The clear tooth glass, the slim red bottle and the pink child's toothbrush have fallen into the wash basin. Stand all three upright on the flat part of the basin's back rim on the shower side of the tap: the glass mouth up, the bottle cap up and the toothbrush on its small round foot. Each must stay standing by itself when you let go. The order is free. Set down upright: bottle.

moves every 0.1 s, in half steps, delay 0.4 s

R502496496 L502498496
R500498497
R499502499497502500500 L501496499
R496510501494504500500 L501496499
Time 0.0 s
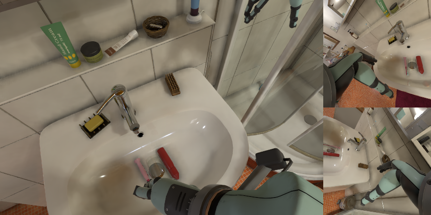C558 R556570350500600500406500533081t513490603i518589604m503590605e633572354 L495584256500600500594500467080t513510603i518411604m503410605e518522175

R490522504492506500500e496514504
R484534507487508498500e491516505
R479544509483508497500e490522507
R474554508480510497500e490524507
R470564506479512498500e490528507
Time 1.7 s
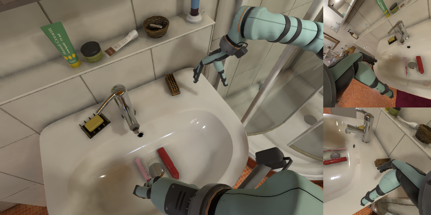C558 R525624347507591459412524540081t513490603i518589604m503590605e615600358 L495584257500600500594500467080t513510603i518411604m503410605e518521175

R421538362532446513500e382508458
R432518371535448516500e391492455
R447510384535450516500e405482455
R461504399534456518500e418478457
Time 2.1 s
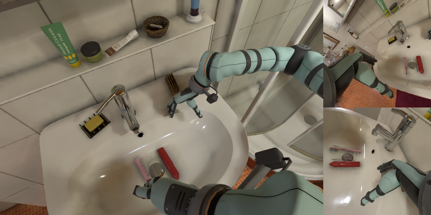C558 R504641324513595473403518515081t513490603i518589604m502589604e590609355 L495584257500600500594500467080t513510603i518411604m503410605e518521175

R471500414532460516500e430476459
R478498430527466513500e446478463
R484496449521474510500e460480469
R491496464514482509500e472486480
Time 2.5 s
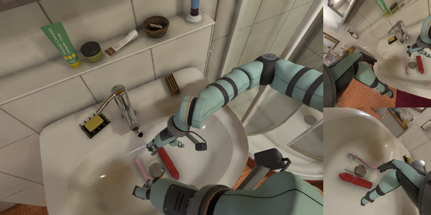C558 R489648298509600503403510479081t513490603i518589604m503590605e567608346 L495584256500600500594500467080t513510603i518411604m503410605e518521175

R496496482508490506500
hold
R501496499
hold
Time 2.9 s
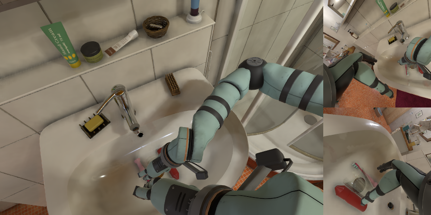C558 R483648283496597525410507457081t513490603i518589604m503590605e554603338 L495584256500600500594500467080t513510603i518411604m503410605e518521175

hold
hold
hold
R504494499
hold
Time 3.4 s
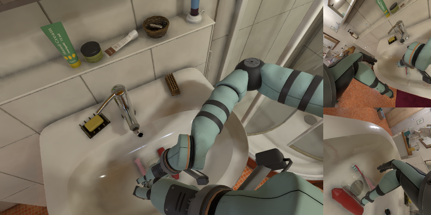C558 R482648281492596528412507453081t513490603i518589604m503590605e552602337 L495584256500600500594500467080t513510603i518411604m503410605e518521175

hold
R501500499m500499500
R501514504t500505501i500495501m500495500
R500530511499500499500
R500540517t500504501i500495501m500495500
R500544520t500504501m500499500
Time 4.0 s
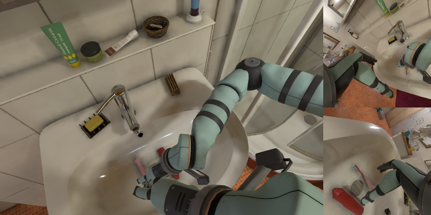C558 R482648281492596528412507453081t513490603i518589604m503590605e553602337 L495584256500600500594500467080t513510603i518411604m503410605e518521175

R500546517t500510501i500494501m500497500
R500546514t500505500i500496500m500495500
R500536511m500495500
R500524508m500499500
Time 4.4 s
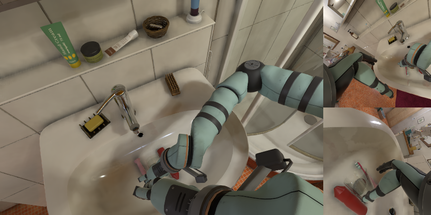C558 R482654284493596528412507453078t513494604i518584605m503585605e554605338 L495584256500600500594500467080t513510603i518411604m503410605e518521175

R501512504t500505500i500497500m500498500
Rt500501500i500499500m500498500
Rt500505500i500498500
Rt500512500i500494500m500495500
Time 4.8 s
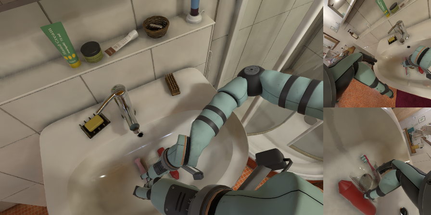C558 R481664287493596527412507453066t513501605i518579606m504580605e557610338 L495584256500600500594500467080t513510603i518411604m503410605e518521175

Rt501521499i500488500m500493500
Rt501523498i500486499m500492499
Rt502522497i499483499m500491499
Rt502522497
